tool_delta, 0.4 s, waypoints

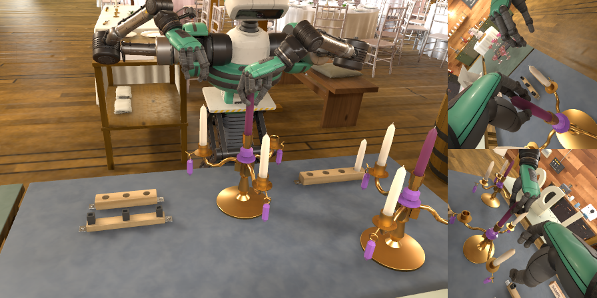R -72 327 1020, 12 99 -12, 70 -17 -70, 50, tips 15 14 125, 24 79 126, 6 79 125, -10 40 66, -21 39 59. L 90 364 933, -13 99 -5, 99 13 0, 9, tips 16 -34 123, 26 -60 126, 4 -55 125, -10 -43 56, -22 -42 50. Base. Camera 716, 2 49 87, 100 -4 0

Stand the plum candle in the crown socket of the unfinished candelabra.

R499501500500500500501t500500500i500499500m500499500l500500499 L501502518499501500491t500475489i495518493m501513493r500500500l500500500 B500500500
